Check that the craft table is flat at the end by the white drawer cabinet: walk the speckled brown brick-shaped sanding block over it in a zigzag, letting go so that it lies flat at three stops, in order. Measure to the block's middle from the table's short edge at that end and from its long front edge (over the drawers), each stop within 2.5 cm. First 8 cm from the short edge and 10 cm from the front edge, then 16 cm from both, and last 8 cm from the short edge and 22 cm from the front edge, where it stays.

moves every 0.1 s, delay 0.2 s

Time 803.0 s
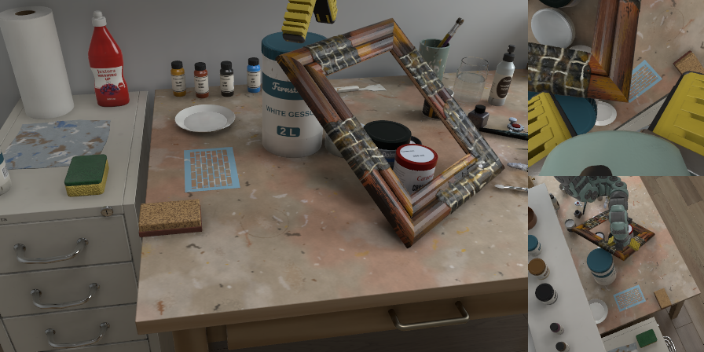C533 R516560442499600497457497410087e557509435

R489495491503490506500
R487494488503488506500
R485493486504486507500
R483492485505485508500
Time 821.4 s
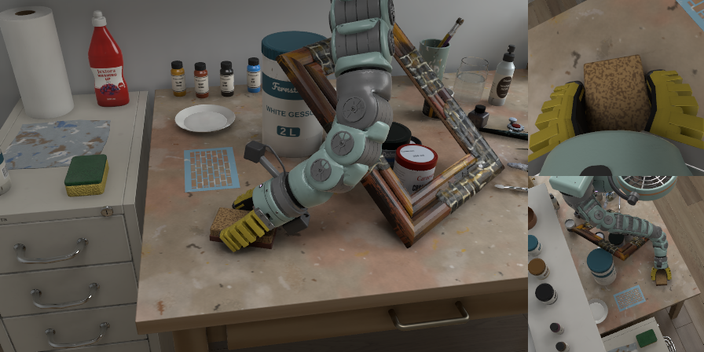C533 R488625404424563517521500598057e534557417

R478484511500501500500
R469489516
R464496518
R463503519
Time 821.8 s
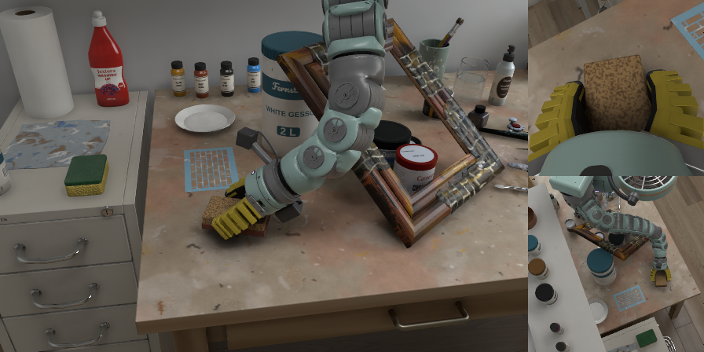C533 R481618408424563517522500598057e527550418

R466508518
R475512512
R485514508500500500500
R494513503500500500500
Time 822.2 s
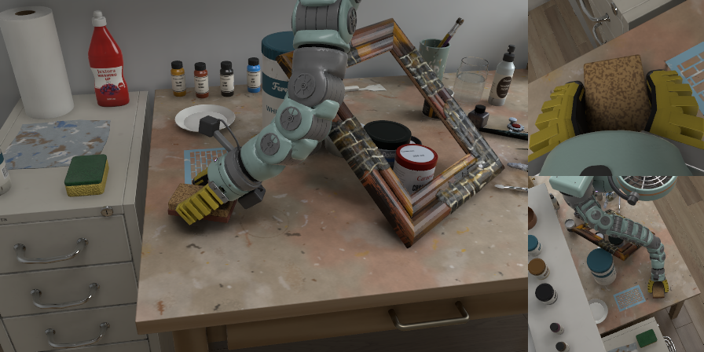C533 R468620414424563518523500597057e518553423

R499509500500500500527
R501505500
hold
hold
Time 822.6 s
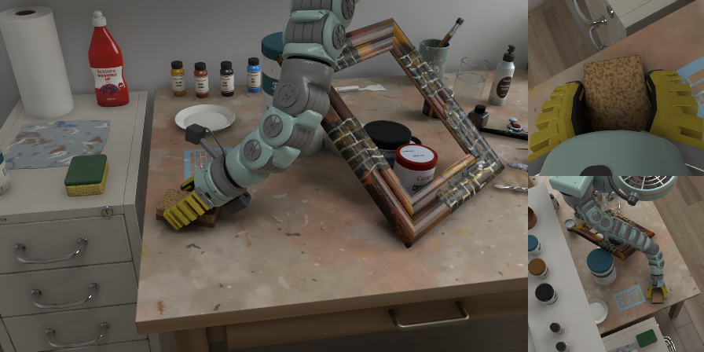C533 R466625416425563518523500597057e518558425

hold
hold
hold
hold
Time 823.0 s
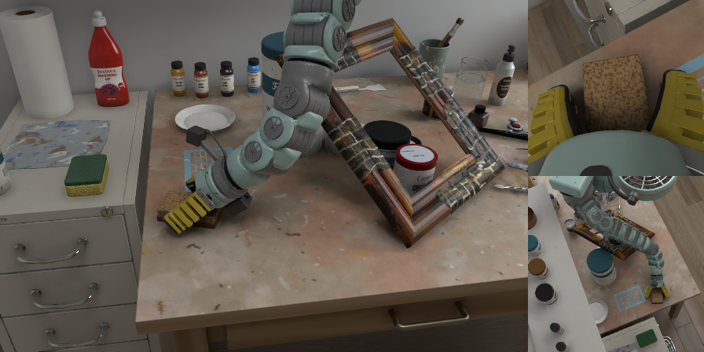C533 R466625416424563518523500597085e518558425

hold
hold
R500498500
R500493500e500493501
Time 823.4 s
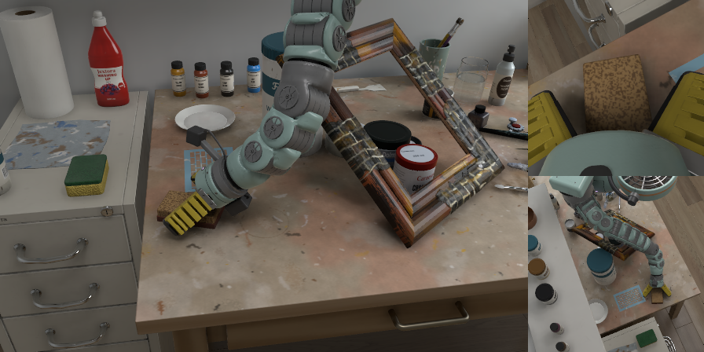C533 R466625416424563518523500597087e518558425

R499484500e500486502
R499477500e500478501
R500472500e498470499
R500477500e499475499
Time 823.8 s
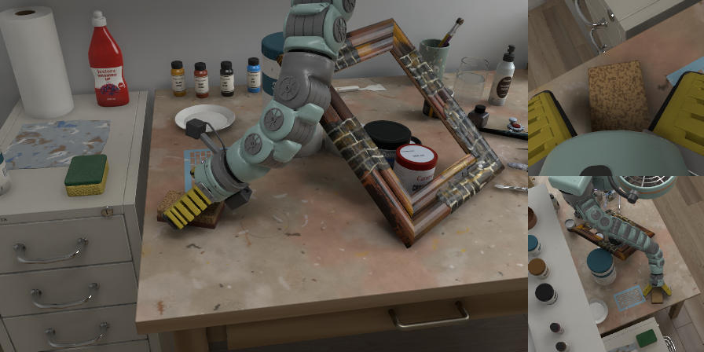C533 R466619416425563518523500597087e518552425

R500479501e500479500
R500478500e500478500
R500478499e500478500
R500480500e500480500
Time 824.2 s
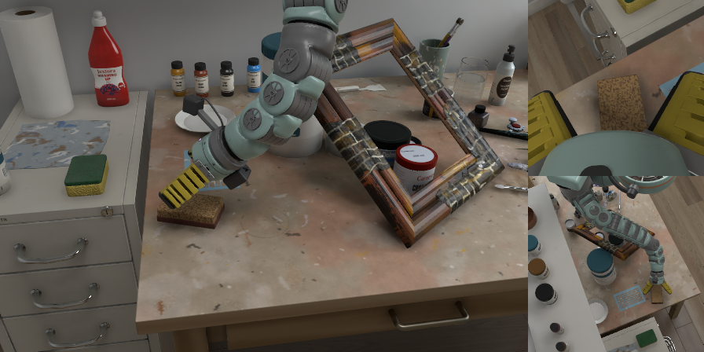C533 R466608416424563518523500597087e517542425

R501482500e501482500
R500483500e501483501
R500487500e502489502
Re503495503
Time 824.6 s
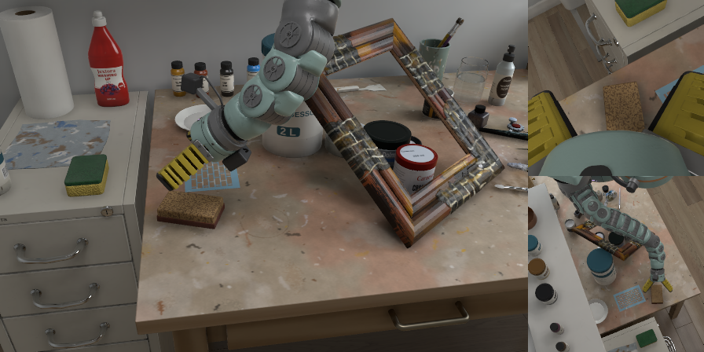C533 R465602416424563518523500597087e517534425

hold
hold
hold
hold
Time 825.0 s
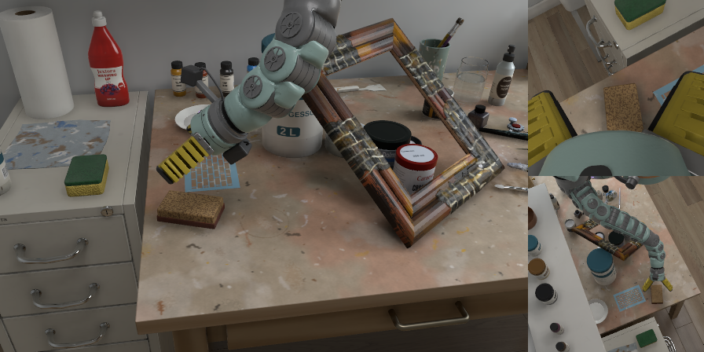C533 R466601416425563518523500597087e518533426

hold
hold
hold
hold
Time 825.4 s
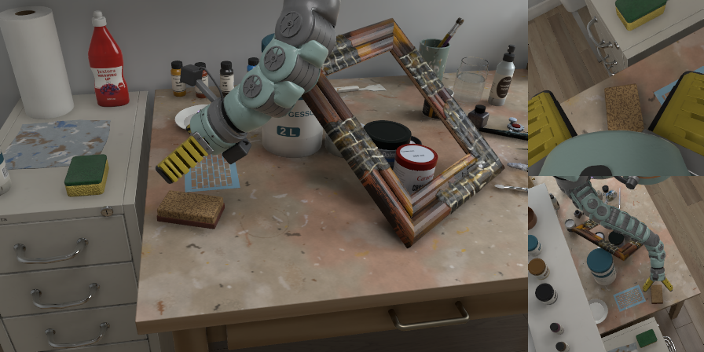C533 R466600416425563518523500597087e518533426

hold
hold
hold
hold
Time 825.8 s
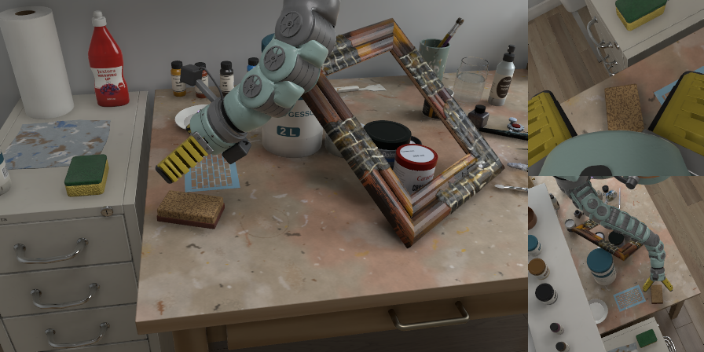C533 R466600416425563518523500597087e518533426

done
